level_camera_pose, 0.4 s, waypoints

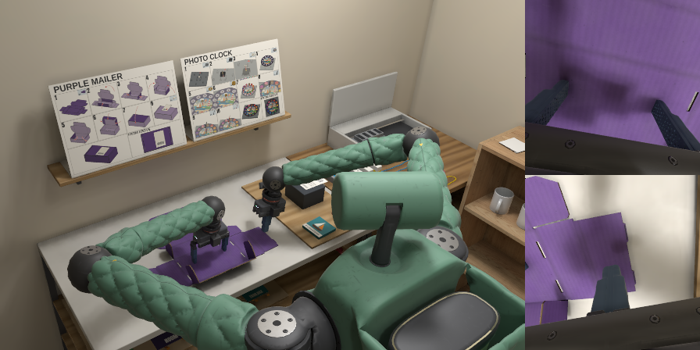R 60 1235 1526, -12 99 -8, 81 15 56, 0. L -135 1269 1417, -6 100 8, 82 0 57, 109. Base. Camera 1285, 2 55 84, 100 -4 0
R515809631488599492581515556000 L466817604494600508582500557109 B500500500

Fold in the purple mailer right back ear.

R523810637500600500582500557000 L466820604493599507582502557110
